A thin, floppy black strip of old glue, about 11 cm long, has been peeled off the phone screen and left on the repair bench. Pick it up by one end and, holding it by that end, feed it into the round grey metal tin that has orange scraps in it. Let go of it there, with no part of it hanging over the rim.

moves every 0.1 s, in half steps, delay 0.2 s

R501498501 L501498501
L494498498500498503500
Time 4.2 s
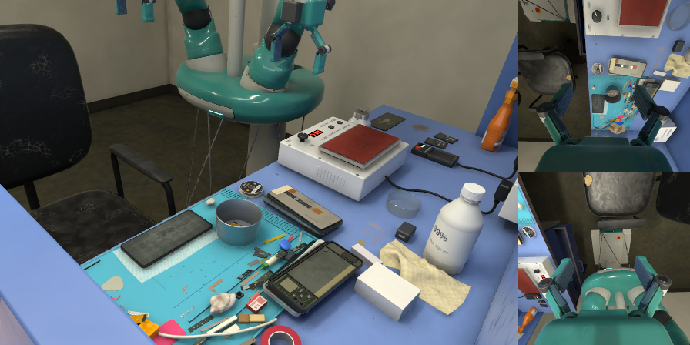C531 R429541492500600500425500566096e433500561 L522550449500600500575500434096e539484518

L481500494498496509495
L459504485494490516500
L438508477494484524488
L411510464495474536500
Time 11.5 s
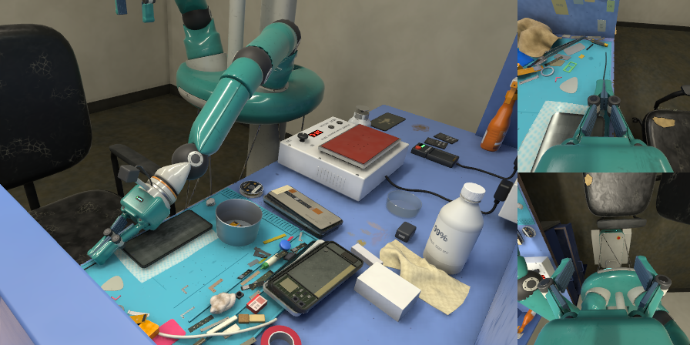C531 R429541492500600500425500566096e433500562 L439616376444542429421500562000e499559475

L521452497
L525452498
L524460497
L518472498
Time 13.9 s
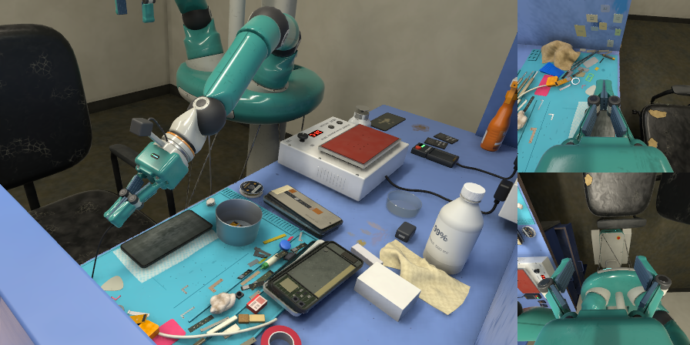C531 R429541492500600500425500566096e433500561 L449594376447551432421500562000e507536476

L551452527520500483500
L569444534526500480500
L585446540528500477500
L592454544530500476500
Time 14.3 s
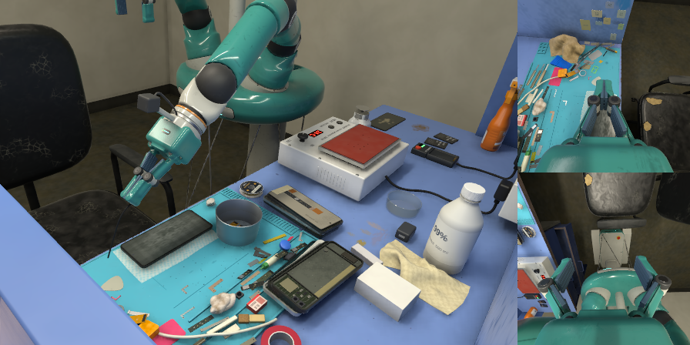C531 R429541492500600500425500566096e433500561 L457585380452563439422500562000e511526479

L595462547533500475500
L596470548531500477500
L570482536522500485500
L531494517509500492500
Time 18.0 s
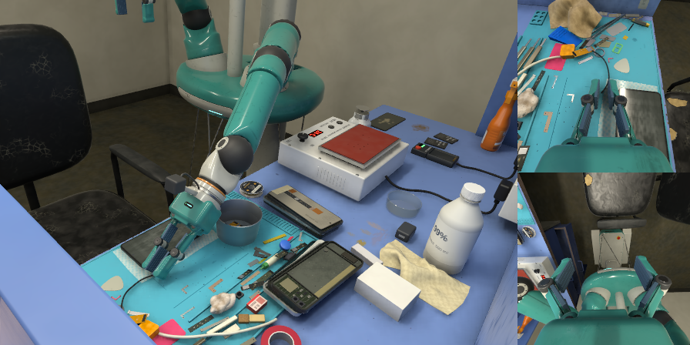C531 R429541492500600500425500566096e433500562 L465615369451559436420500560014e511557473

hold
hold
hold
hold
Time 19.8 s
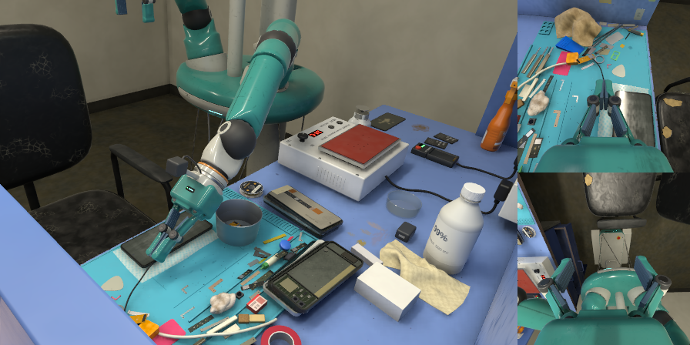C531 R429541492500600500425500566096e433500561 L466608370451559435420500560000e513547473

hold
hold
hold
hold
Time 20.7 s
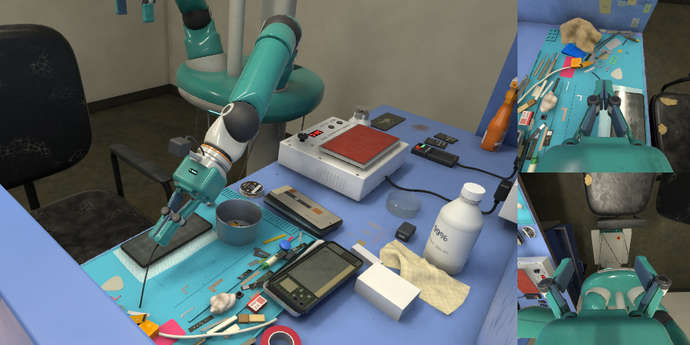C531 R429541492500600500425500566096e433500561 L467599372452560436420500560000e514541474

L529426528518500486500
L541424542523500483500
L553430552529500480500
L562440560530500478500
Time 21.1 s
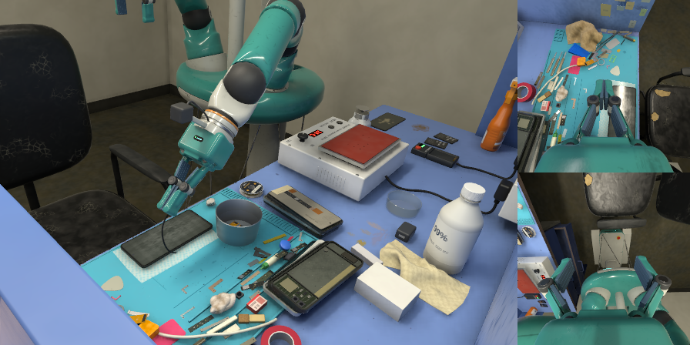C531 R429541492500600500425500566096e433500561 L472586376457569443420500560000e515531477

L565452566530500478500
L565468568528500477500
L563480567526500480500
L554492556522500485500
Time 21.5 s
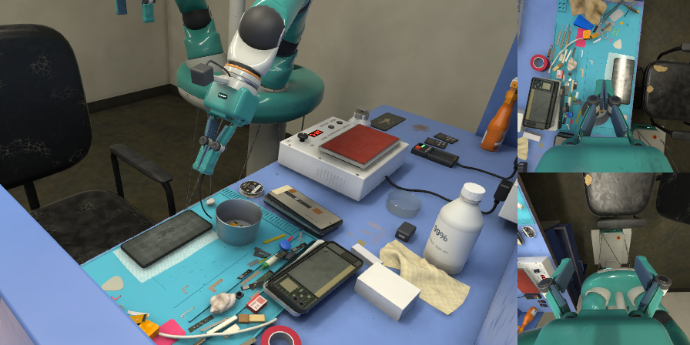C531 R429541492500600500425500566096e433500561 L484574389469585458420500560000e519518482

L544500544518500489500
L529504531512502492500
L517502520507502495500
hold
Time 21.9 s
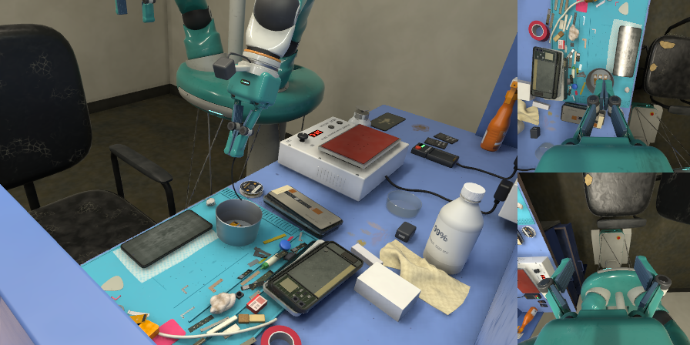C531 R429541492500600500425500566096e433500561 L495573399478593471420500560000e524511486

L503498503
hold
hold
hold
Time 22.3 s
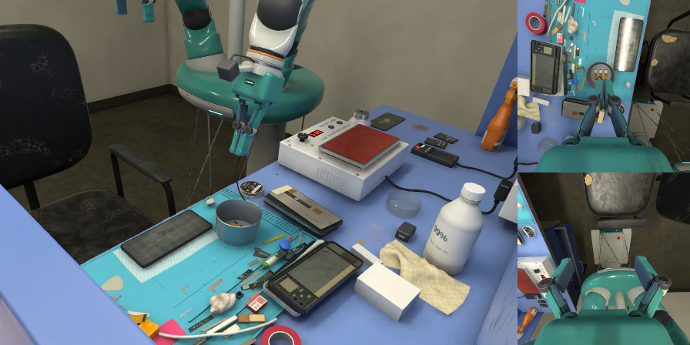C531 R429541492500600500425500566096e433500561 L496574401479594473420500560000e525510487

hold
hold
hold
hold
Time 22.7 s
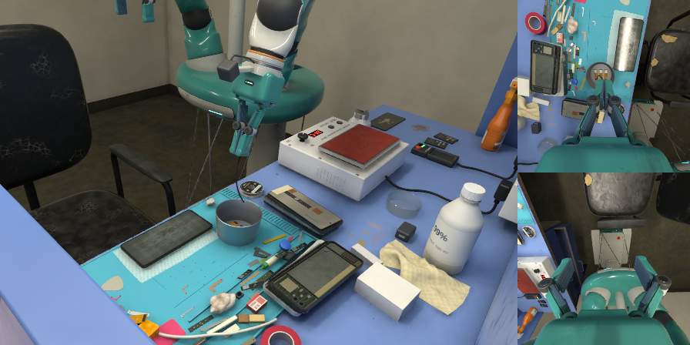C531 R429541492500600500425500566096e433500562 L496574401479594473420500560000e525510487

hold
hold
L503504500
L506512500
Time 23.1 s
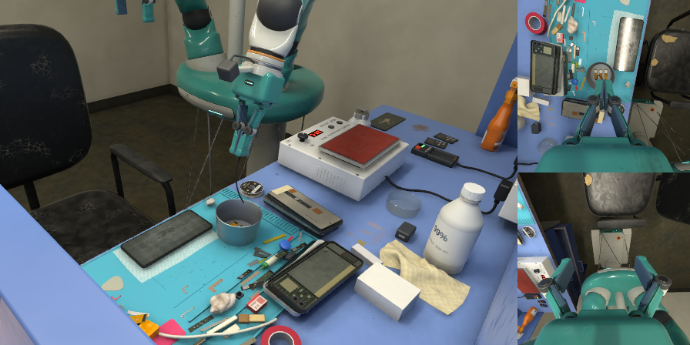C531 R429541492500600500425500566096e433500562 L496574401479594473420500560000e525510487

L508524499
L507536498
L507552498
L506564500
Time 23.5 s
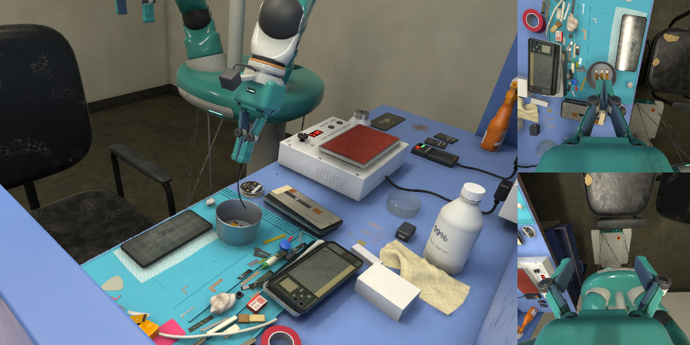C531 R429541492500600500425500566096e433500561 L497578400479594473420500560000e525511486

L506566500
L503562500
L501556501
L503548503
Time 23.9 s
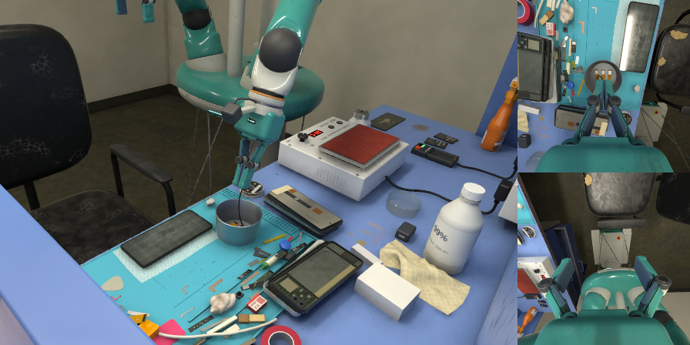C531 R429541492500600500425500566096e433500562 L498592400479594473420500561000e526515484

L503542503
L501538501
L501534501
L501532501
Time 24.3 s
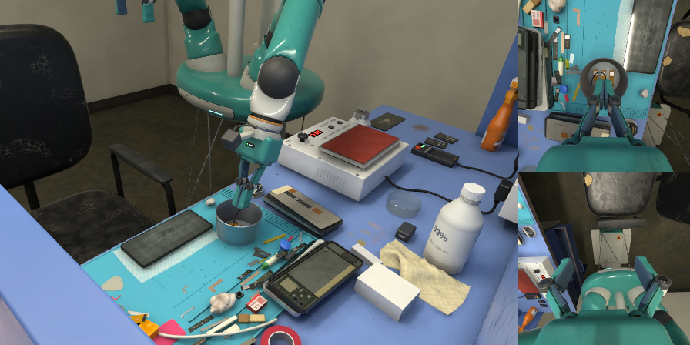C531 R429541492500600500425500566096e433500562 L499602400479594473420500560000e526519481

L501524501
L500516503
hold
hold
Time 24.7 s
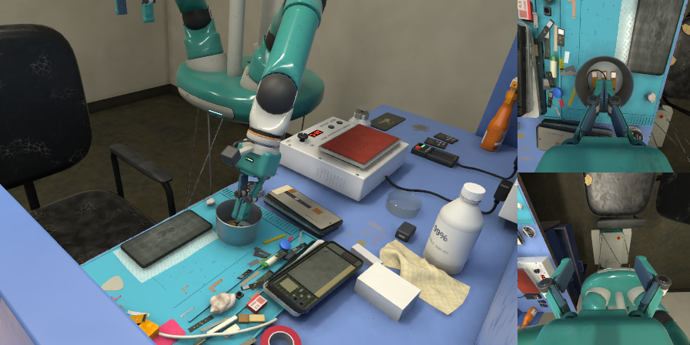C531 R429541492500600500425500566096e433500562 L499609400479594473420500561000e526523480

hold
L500496500500500500514
hold
hold
L501498501
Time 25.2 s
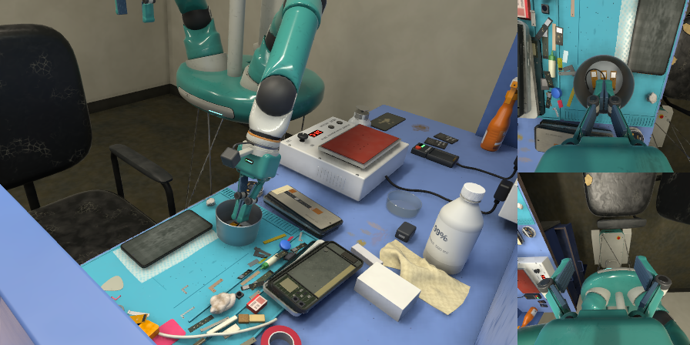C531 R429541492500600500425500566096e433500561 L499610401479594473420500560000e526523479

hold
hold
L500494500
L500486500
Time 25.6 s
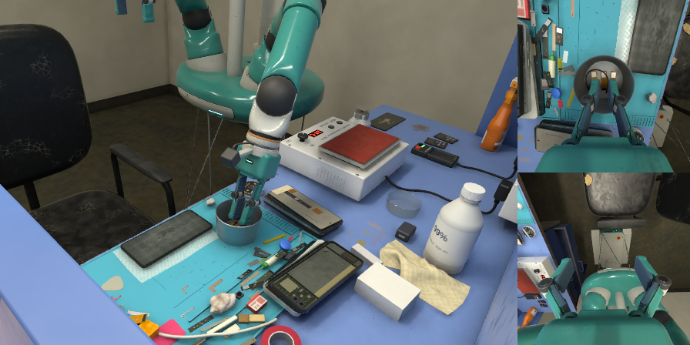C531 R429541492500600500425500566096e433500561 L499610401479594473420500561014e526523479

L501474501
L502462504
L502448507500500500540
L502432510500500500540
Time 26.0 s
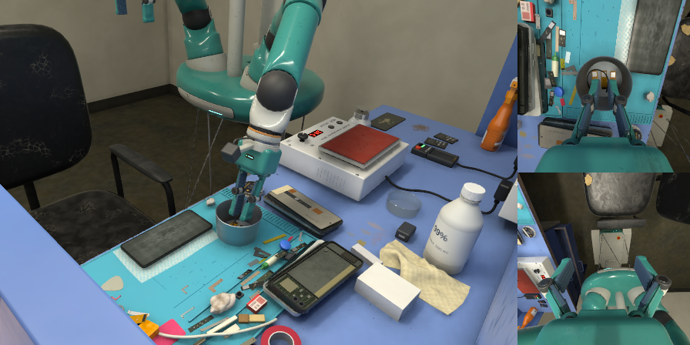C531 R429541492500600500425500566096e433500561 L499606401479594473420500560014e526522480

L502422515500500500540
L503422521500500500540
L504432522500500500540
L504444522500500500530
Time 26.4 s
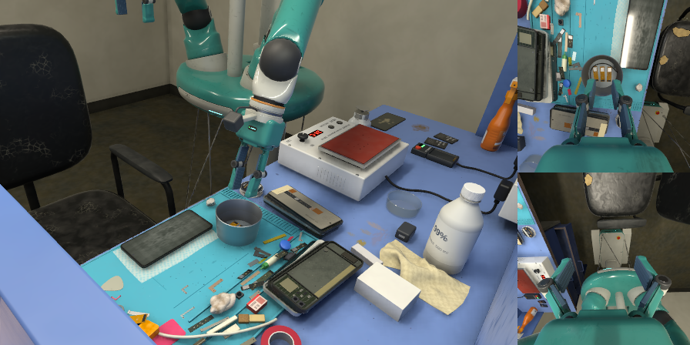C531 R429541492500600500425500566096e433500561 L499592403479594472420500560033e527514484

L504460520
L502474515
L501486508
L500492503
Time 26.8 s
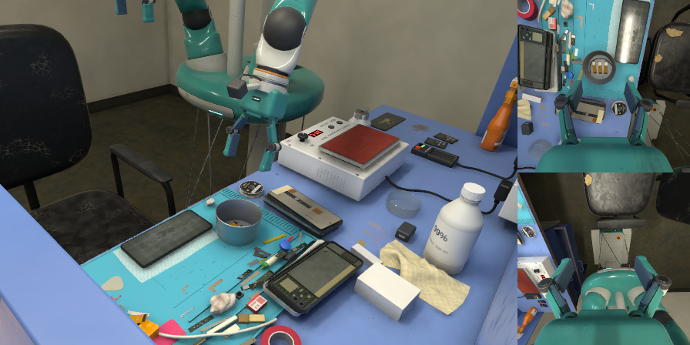C531 R429541492500600500425500566096e433500561 L500582407479594472420500560070e529506490

L501496501
hold
hold
hold
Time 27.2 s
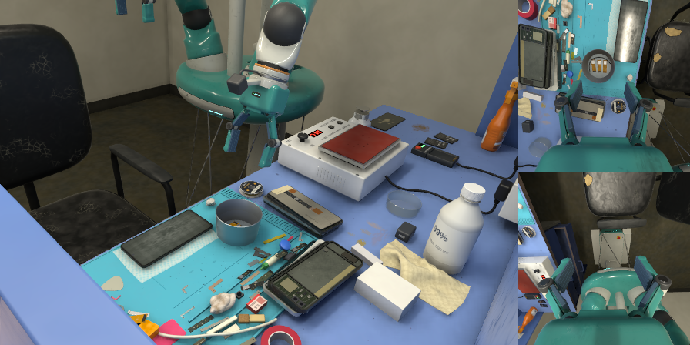C531 R429541492500600500425500566096e433500561 L500581408479594472420500560070e529505491

hold
hold
hold
hold
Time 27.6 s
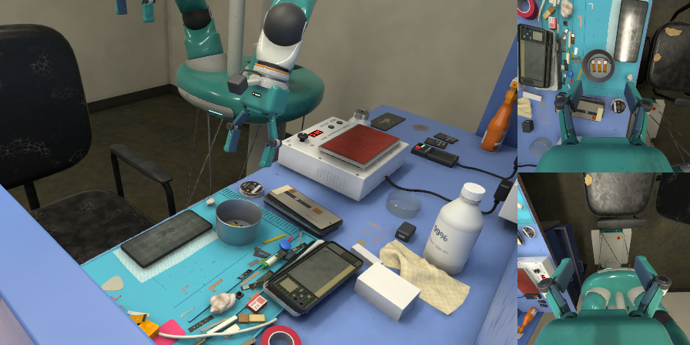C531 R429541492500600500425500566096e433500562 L500581408479594472420500560070e529505491

hold
hold
hold
hold
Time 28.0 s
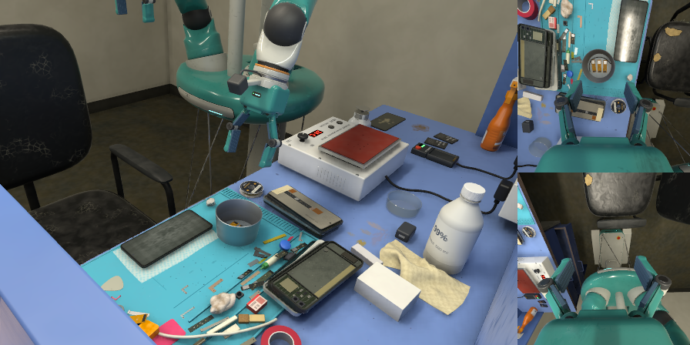C531 R429541492500600500425500566096e433500562 L500581408479594472420500560070e529505491

done
